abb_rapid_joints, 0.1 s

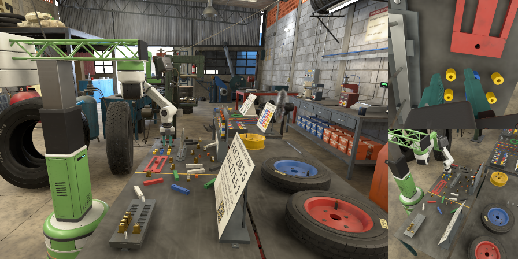R joints -107 99 129 126 -73 -53 52, 479 243 88, -1 0 -100, -96 -29 0, 32. Torso joints 501. Base. Camera 742 -1265 588, -5 97 -25, 100 5 1
MoveAbsJ [-106.8,99.2,129.2,125.6,-73.2,-53.4,51.9], vmax, fine, tool0;
g_MoveTo 32.4;
Set_torso [501.5];
Set_base [0.0,0.0,0.0];

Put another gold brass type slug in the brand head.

MoveAbsJ [-110.6,100.4,129.7,115.9,-81.8,-49.7,67.0], vmax, fine, tool0;
